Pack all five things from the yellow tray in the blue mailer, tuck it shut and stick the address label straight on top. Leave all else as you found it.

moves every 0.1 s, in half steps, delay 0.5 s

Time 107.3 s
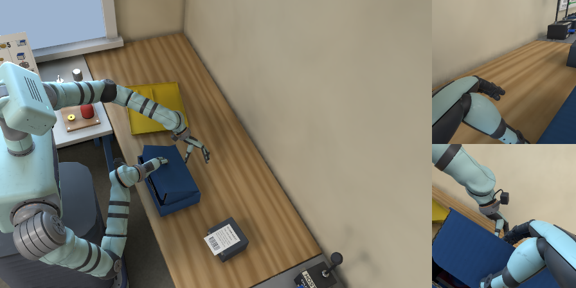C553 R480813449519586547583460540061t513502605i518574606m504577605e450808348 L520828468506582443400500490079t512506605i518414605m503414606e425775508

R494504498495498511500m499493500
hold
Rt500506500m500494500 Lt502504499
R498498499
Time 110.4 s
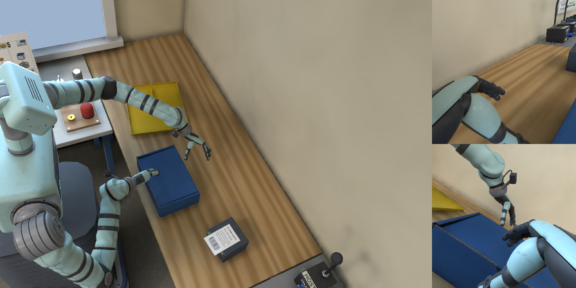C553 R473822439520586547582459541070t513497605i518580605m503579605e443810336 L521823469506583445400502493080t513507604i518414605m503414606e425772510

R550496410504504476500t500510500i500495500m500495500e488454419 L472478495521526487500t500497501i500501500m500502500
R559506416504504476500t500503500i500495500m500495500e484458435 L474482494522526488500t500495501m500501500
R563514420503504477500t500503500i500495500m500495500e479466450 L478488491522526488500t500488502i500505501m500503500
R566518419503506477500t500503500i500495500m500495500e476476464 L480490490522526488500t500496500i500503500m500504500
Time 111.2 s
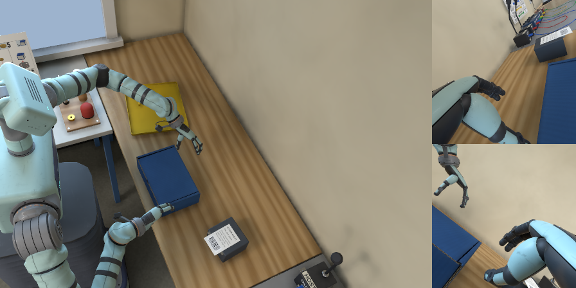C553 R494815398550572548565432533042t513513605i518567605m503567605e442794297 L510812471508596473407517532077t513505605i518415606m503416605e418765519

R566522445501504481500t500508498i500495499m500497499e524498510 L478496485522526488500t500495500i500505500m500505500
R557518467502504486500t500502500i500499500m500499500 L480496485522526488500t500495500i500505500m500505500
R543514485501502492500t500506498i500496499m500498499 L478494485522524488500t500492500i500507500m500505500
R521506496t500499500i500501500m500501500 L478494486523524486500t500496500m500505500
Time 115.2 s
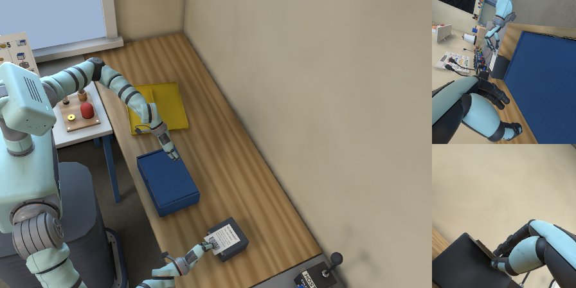C553 R536824374573550547542414527000t513531605i518543606m504543606e449791299 L497809462540591514455506589034t513484604i518438605m504437605e414761523

R493484497
R485466494
R475444487
R469430485
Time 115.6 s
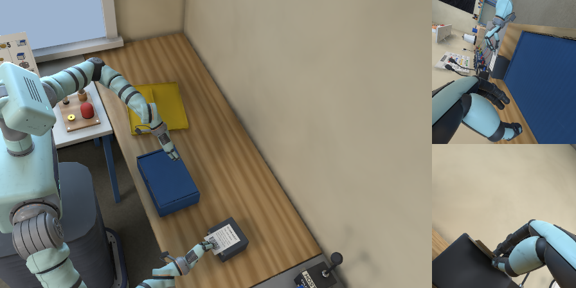C553 R537824374573550547542413527000t513532604i519541605m503543605e450791299 L497809462540591514455506589034t513484604i518438605m504437605e414761523

R466430494
R461440510501502498500
R455458536e488506497
R447472560500504500500e498522516
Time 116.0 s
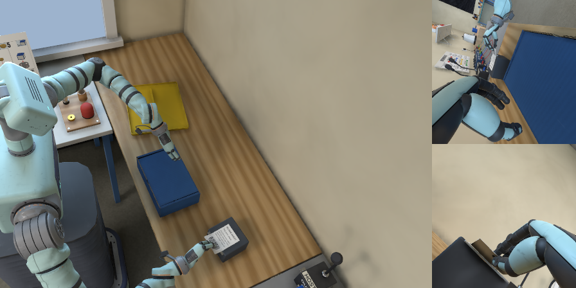C553 R536821373573550547542414527000t513533603i519541605m503541605e448790297 L497810462540591514455506589034t513484604i518438605m504437605e414761523

R443482576502504501500e497536533
R440488583503504499500e498546547
R437490584e497548555
R437490584500504500500e494550560
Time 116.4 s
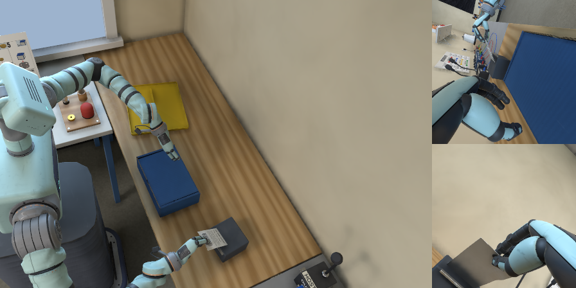C553 R528807372573550546543414527000t513533603i519541605m503541605e443786290 L496809462540591514455506589034t513484604i518438605m504437605e414761523

R441492584502504501500e493550570
R443496587502502501500e490548576
R443496587502502501500e488544582
R444498587500502500500e484540586
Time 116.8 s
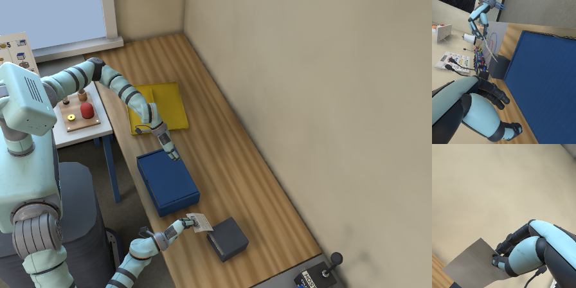C553 R516803388575550544543413524000t513533603i519541605m503541605e442794296 L497809462540591514455506589034t513484604i518438605m504437605e414761523

R446502588500502500500e480534589
R449504587502502501500e480526589
R450502585502502501500e479518589
R451502582502502501500e478512584
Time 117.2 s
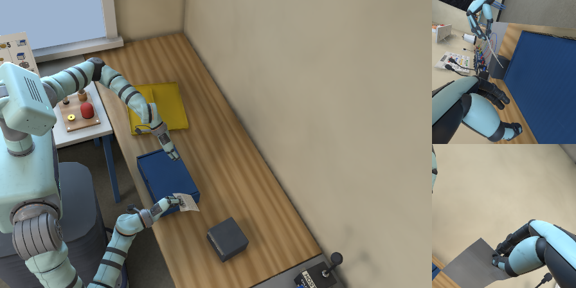C553 R503802407576550542544413522000t513533603i519541605m503541605e439805311 L497809462540591514455506589034t513484604i518438605m504437605e414761523

R461502562e484506565
R474500541499500502500e489502543
R488498519
R495496502500500500500
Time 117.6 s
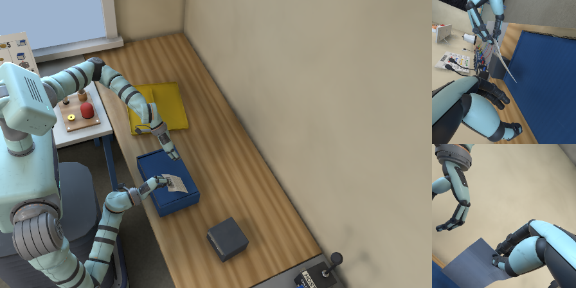C553 R491803427577550540545413521000t513533603i519541605m503541605e435813331 L497809462540591514455506589034t513484604i518438605m504437605e414761523

hold
hold
hold
Ri498490496m501494497
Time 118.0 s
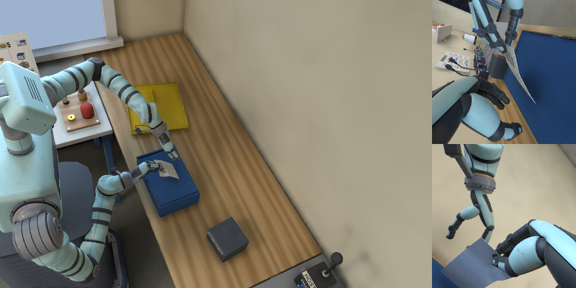C553 R483804442577550539546413520000t513533603i519541605m503541605e431815346 L497809463540591514455506589034t513484604i518438605m504437605e414761523

R500498496
hold
hold
Rt500510496i495492496
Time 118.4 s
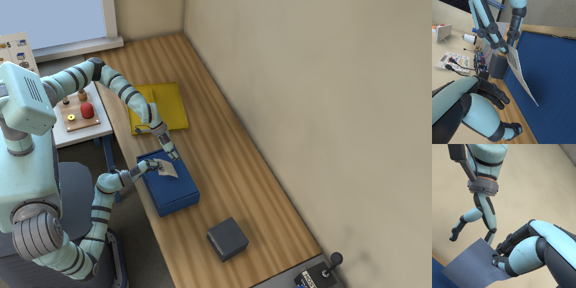C553 R483804442577550539546413520000t513533603i519541605m503541605e430815347 L497809462540591514455506589034t513484604i518438605m504437605e414761523

Rt500508497i495493496m501495497
hold
R500498496504504502500i499495498
R500498494509510504500m501496498
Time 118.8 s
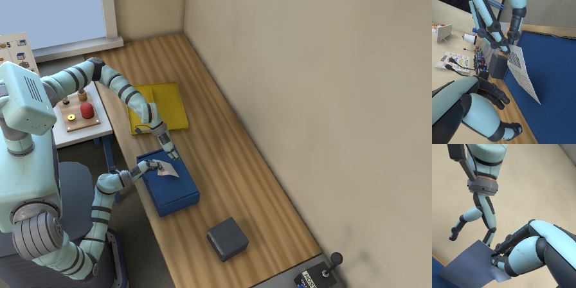C553 R483804442577550539546413520000t514533603i521540605m502541605e430815347 L497809463540591514455506589034t513484604i518438605m504437605e414761523

R501500492510512506500
R500500494510514506500
R500506494509512504500t499508497i500493497m501498499
R498520495
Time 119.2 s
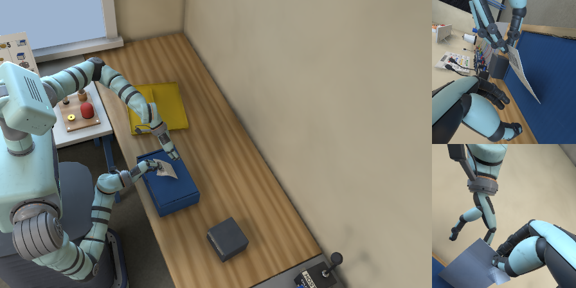C553 R483804442577550539546413519000t514533603i516541605m503540604e430815347 L497809463540591514455506589034t513484604i518438605m504437605e414761523

R498530495
R498532495
R495528496
R495526496
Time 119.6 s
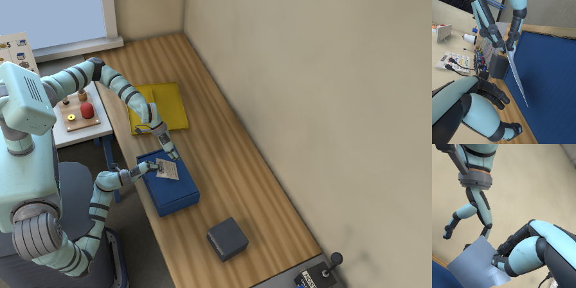C553 R483805441579550536551414508000t514533603i517542605m503540604e426815350 L497809463540591514455506589034t513484604i518438605m504437605e414761523

R495518496499500502500
Rt498510497i500493497
Ri500492497
hold
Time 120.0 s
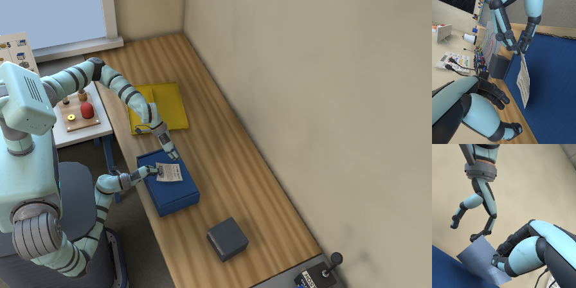C553 R483812440579550535551414506000t514533603i517541605m504540604e424815350 L497809463540591514455506589034t513484604i518438605m504437605e414761523

Rt499510496i499492496
R499498497500498500500t499511496i498491496m500496498
R500498496496494498500i498492496
R500496494495492496500
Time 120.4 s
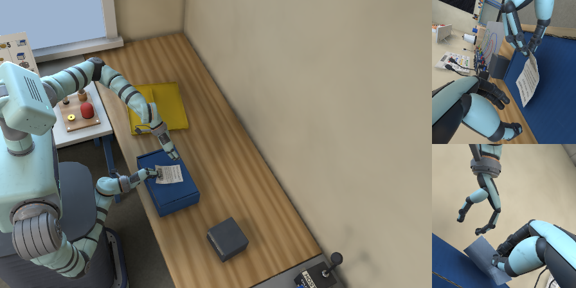C553 R482815440579551535552415507000t514533604i518541605m504541605e423816349 L497809463540591514455506589034t513484604i518438605m504437605e414761523

R500496494497490497500
R499498491494490498500
R499496491494490498500
R500498494496490498500e523496481
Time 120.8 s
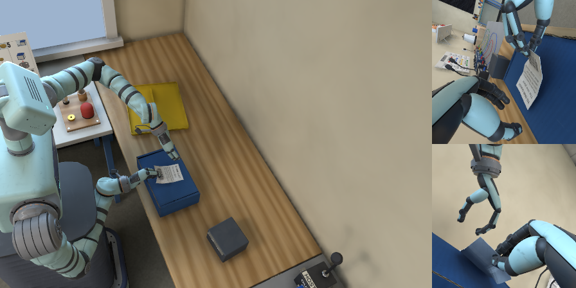C553 R482815440578551536552415508000t514533604i518541605m504541605e423816349 L497809463540591514455506589034t513484604i518438605m504437605e414761523

R500498494496492498500
R499496493494492498500
R499496493494490498500
R500496494496492498500
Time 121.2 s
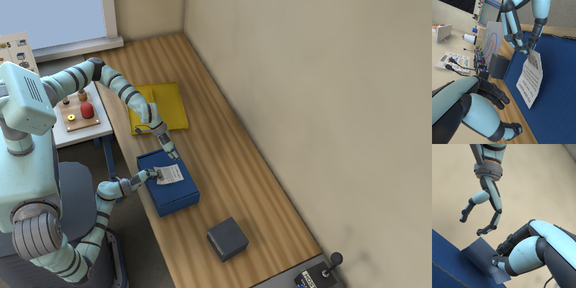C553 R483815439577551539549414515000t514533604i518541605m503541605e426815344 L497809463540591514455506589034t513484604i518438605m504437605e414761523

R500498496
hold
hold
R497498501500504500500 L501502483
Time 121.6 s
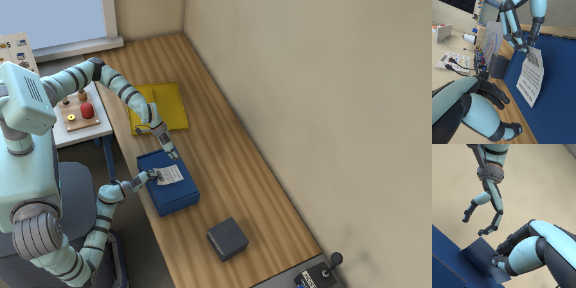C553 R483815438575552542547414522000t514533604i518541605m503541605e430815340 L497809463540591514455506589034t513484604i518438605m504437605e414761523

R497498503500506500500 L505508467
R497496503500506500500 L506512459
R496496500500506500500 L506514455
L506516455
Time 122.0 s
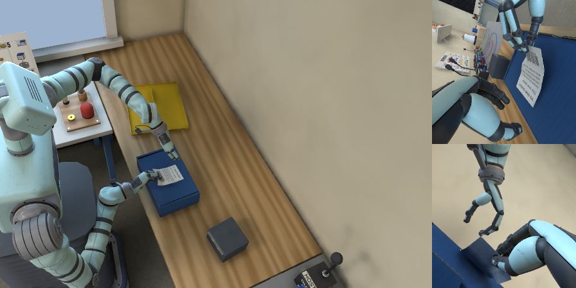C553 R483815437574552544546414524000t514533604i518541605m503541605e432814338 L497809462540591514455506589034t513484604i518438605m504437605e414761523

R498498499501502498500 L503518460
Rt498511496i499492497 L502520475
R499498497500500500500 L501522487
L498512495
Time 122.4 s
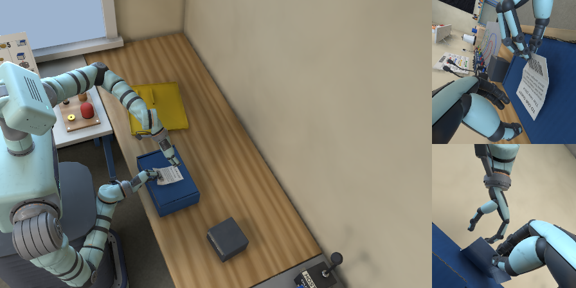C553 R482815438575552540547415522000t514533604i518541605m503541605e430815340 L498812456540591514455506589034t513484604i518438605m504437605e417764520

hold
R498496499 L498498499
hold
L499496497
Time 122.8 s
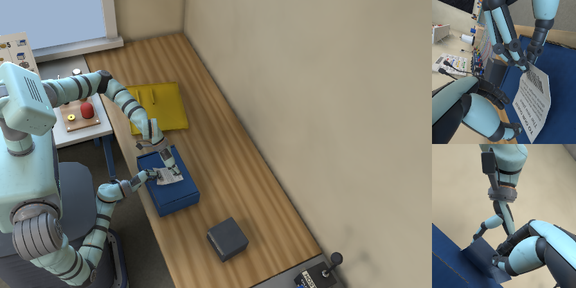C553 R482815438576551539547414521000t514533604i518541605m503541605e429815342 L499817449540591514455506589034t513484604i518438605m504437605e421770515

L499496497
L499496497
L499496497
hold
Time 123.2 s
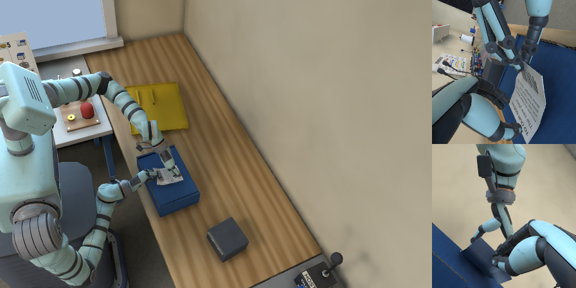C553 R482815438576551539547414522000t513533604i518541605m503541605e429815341 L499818449540591514455506589034t513484604i518438605m504437605e421771514

hold
L499504497
L500512496
L500512496
L499510497
L498508499502500501500
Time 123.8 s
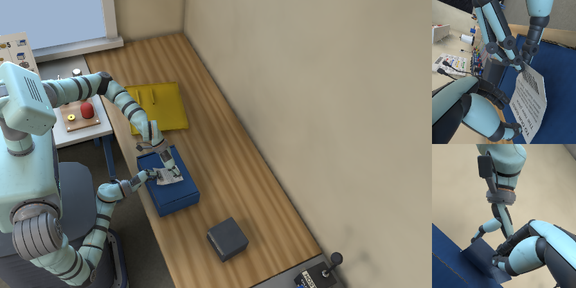C553 R482815438576551539547414522000t513533604i518541605m503541605e429815341 L499818449540591514455506589034t513484604i518438605m504437605e421771514

L498506499
L498506499
hold
hold
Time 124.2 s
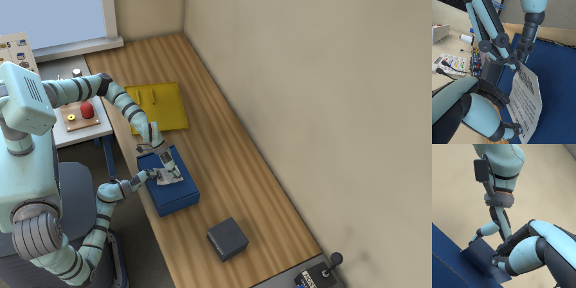C553 R482815438576552539547414522000t513533604i518541605m503541605e429815341 L499821448540591514455506589034t513484604i518438605m504437605e421772513

Rt499509496i499494497m500497498 L500504500
Rt499503499i500498499m500499499 Lt502501501
Rt500499500i500501500m500501500 Lt503501501
Rt500498500i500501500m500501500
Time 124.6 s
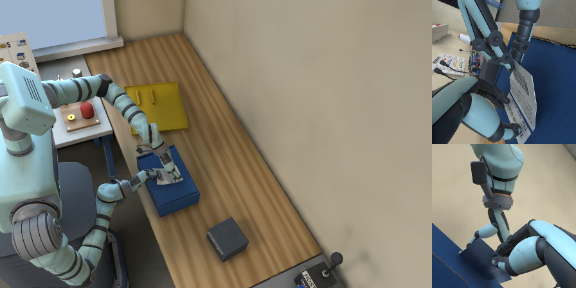C553 R482815438576551539547414522000t513533604i518541605m503541605e429815342 L499822448540591515455505589034t511484604i518437605m504437605e421773513

Rt500498500i500502500m500502500 Li500500501
Rt500497500i500503500m500503500
Rt500494500i500508500m500508500 Lt504501500
Rt499492500i500509500m500509500
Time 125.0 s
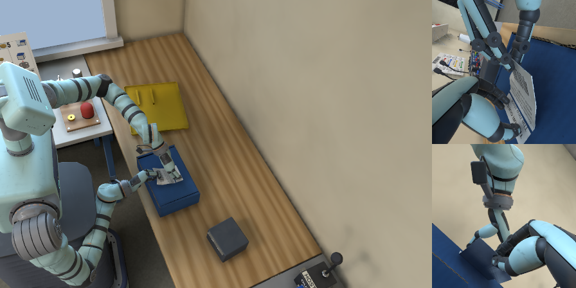C553 R482815438576551539547414522000t513533604i518541605m503542605e429815342 L499822448540591515454505589034t511484604i517438605m504437605e421773513

Rt499491500
Rt499493500 Lt504501500i501499500
Rt499495500
Lt505501500i501498500
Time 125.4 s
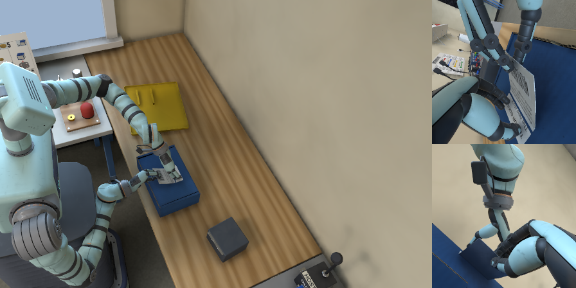C553 R482815438576551539547414522000t514530604i518543605m503544605e429815342 L499822448540591515455505589034t511484605i518438606m504437605e421773513

Rt499499501
hold
Rt498501501 Lt505501501
Rt498502500
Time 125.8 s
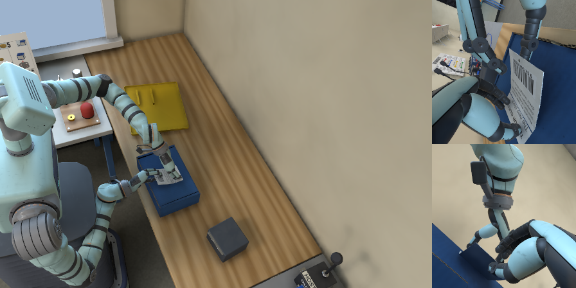C553 R482815438576551539547414522018t513522604i518552605m503552605e429815342 L499822448540591514455506589034t512484604i518438606m504437605e421773513

R499498497t498503500 Li500498500
R497498497
R493498495t499502500
R492498494
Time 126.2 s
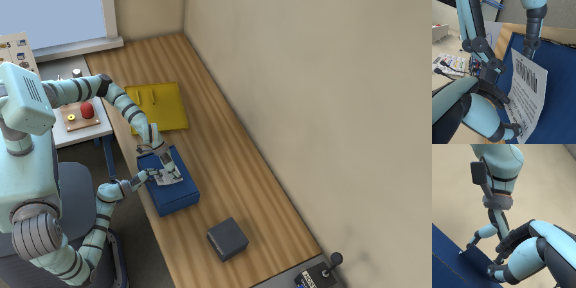C553 R482815438576551539547414522021t513519605i518552605m503552605e429815342 L499822448540591514455506589034t512484604i518438605m504437605e421773513

R490496494t499502499
R486494492 Lt505502500i499500500
R484492491 Li500501500
R485492489t498502499
